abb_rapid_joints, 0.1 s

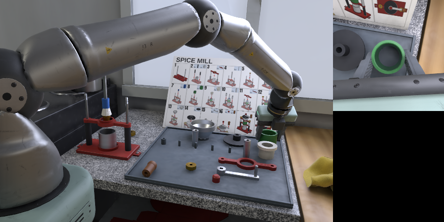R joints 37 70 -6 52 38 47 102, 672 -418 44, 44 12 -89, 25 -97 0, 57. Torso joints 563. Camera -289 -352 414, 91 27 -30, 29 -96 1
MoveAbsJ [37.4,70.4,-5.6,52.4,38.4,46.6,102.4], vmax, fine, tool0;
g_MoveTo 56.5;
Set_torso [563.2];

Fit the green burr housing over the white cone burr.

MoveAbsJ [37.2,68.7,-5.5,54.5,38.5,46.2,102.2], vmax, fine, tool0;
g_MoveTo 46.5;
